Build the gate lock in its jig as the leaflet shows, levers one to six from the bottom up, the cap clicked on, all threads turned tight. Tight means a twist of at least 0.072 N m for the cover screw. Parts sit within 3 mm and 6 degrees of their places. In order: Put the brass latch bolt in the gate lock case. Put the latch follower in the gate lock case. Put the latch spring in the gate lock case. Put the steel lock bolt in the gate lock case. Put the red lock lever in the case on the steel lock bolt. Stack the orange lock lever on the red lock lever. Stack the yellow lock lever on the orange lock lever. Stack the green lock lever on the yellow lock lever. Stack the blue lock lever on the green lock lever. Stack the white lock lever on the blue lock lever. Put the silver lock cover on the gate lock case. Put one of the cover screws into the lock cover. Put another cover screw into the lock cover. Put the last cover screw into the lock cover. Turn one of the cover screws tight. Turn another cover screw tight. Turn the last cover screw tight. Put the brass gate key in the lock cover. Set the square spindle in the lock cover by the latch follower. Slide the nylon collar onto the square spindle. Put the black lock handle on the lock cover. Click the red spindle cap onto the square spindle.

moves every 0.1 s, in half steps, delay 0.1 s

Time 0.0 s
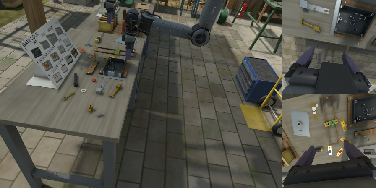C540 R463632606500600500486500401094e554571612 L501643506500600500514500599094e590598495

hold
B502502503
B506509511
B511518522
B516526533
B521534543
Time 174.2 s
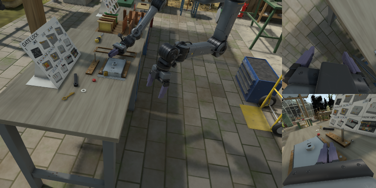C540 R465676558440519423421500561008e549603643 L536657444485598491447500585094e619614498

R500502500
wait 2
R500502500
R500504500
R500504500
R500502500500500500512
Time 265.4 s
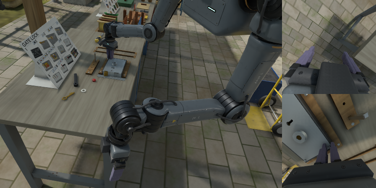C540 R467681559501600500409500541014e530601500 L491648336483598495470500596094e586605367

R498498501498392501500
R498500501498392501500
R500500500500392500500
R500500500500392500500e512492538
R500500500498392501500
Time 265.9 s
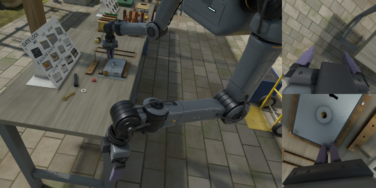C540 R467681559500600500419501442014e534600506 L491648336483598495470500596094e586605367

R498500501498392501500
R500500500500392500500
R500500500500392500500
R500500500500392500500
R500500500498392501500
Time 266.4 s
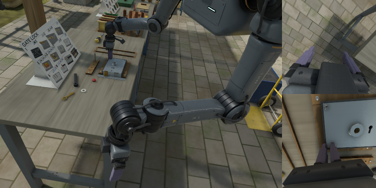C540 R467681559500600501509501400014e536596518 L491648336483598495470500596094e586605367

R500500500498392501500
R500498500500392500500
R500498500500392500500
R500500500500394500500
R501500502500392500500
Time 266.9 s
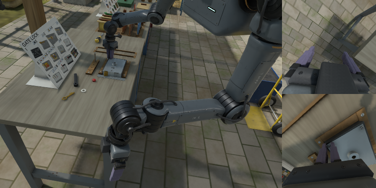C540 R467681559499600500591501458014e535588532 L491648336483598495470500596094e586605367

R500500500500392500500e489472530
R500498500500392500500
R499500498500390500500
R498500501500390500500
R500500500500400500500e489478521
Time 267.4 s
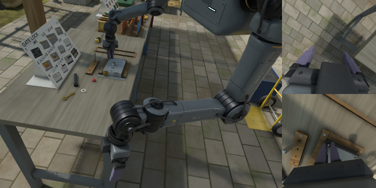C540 R467681559500600500582500557014e533580542 L491648336483598495470500596094e586605367

R500498500500438500500
R502500499
hold
R500500500500500500486
hold
hold
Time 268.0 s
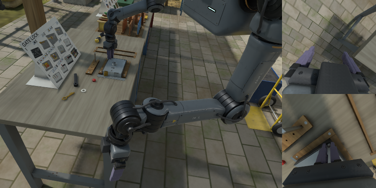C540 R467681559500600500554500584014e531577545 L491648336483598495470500596094e586605367

hold
hold
hold
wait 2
R498500501500548500500
R498500501500594500500
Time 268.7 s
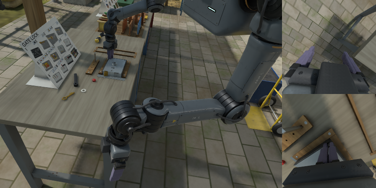C540 R467681559500600500559500581008e531577545 L491648336483598495470500596094e586605367

R498500501500608500500e513530473
R498500501500608500500
R498500501500608500500
R500500500500610500500
R501500502500610500500e511532461
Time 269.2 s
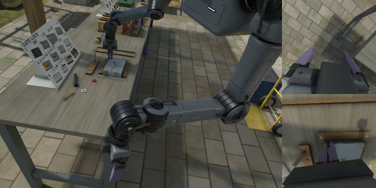C540 R467681559500600500600500492008e534584538 L491648335483598495470500596094e586605367

R501500502500608500500
R501500502500608500500
R501500502500608500500
R503500500500610500500
R503500500499610498500e502530445
